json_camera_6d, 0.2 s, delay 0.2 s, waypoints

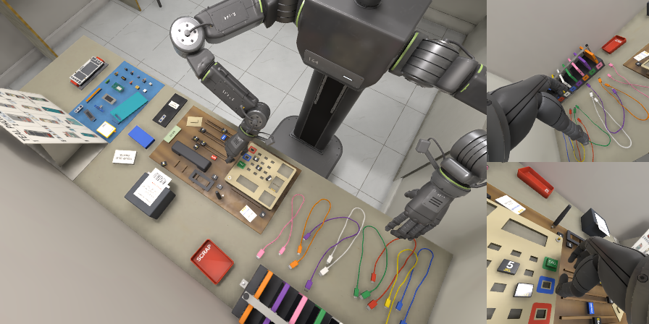R -20 -16 924, 4 36 93, -82 54 -18, 15, tips 14 20 90, 14 58 91, 6 37 62, -8 34 54, -18 32 49. L 365 116 596, 3 36 93, 58 -77 27, 81, tips 13 10 103, 18 -89 104, 3 -90 105, -11 -90 102, -24 -88 86. Base. Camera 1738, -3 -36 -93
{"right": {"position": [-0.020, -0.016, 0.924], "rotation": [0.569, 0.758, -0.319, -0.822, 0.542, -0.176], "gripper": 0.015, "thumb": [0.014, 0.020, 0.090], "index": [0.014, 0.058, 0.091], "middle": [0.006, 0.037, 0.062], "ring": [-0.008, 0.034, 0.054], "little": [-0.018, 0.032, 0.049]}, "left": {"position": [0.365, 0.116, 0.596], "rotation": [-0.814, -0.533, 0.230, 0.580, -0.767, 0.274], "gripper": 0.081, "thumb": [0.013, 0.010, 0.103], "index": [0.018, -0.089, 0.104], "middle": [0.003, -0.090, 0.105], "ring": [-0.011, -0.090, 0.102], "little": [-0.024, -0.088, 0.086]}, "base": [0.000, 0.000, 0.000]}

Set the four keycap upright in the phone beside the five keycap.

{"right": {"position": [-0.080, -0.037, 0.932], "rotation": [0.143, 0.921, -0.362, -0.989, 0.143, -0.025], "gripper": 0.016, "thumb": [0.014, 0.020, 0.090], "index": [0.014, 0.058, 0.091], "middle": [0.006, 0.037, 0.061], "ring": [-0.008, 0.034, 0.055], "little": [-0.018, 0.032, 0.049]}, "left": {"position": [0.365, 0.116, 0.596], "rotation": [-0.814, -0.533, 0.231, 0.580, -0.767, 0.274], "gripper": 0.081, "thumb": [0.013, 0.010, 0.103], "index": [0.018, -0.089, 0.104], "middle": [0.003, -0.090, 0.105], "ring": [-0.011, -0.090, 0.102], "little": [-0.024, -0.088, 0.086]}, "base": [-0.001, -0.001, 0.000]}
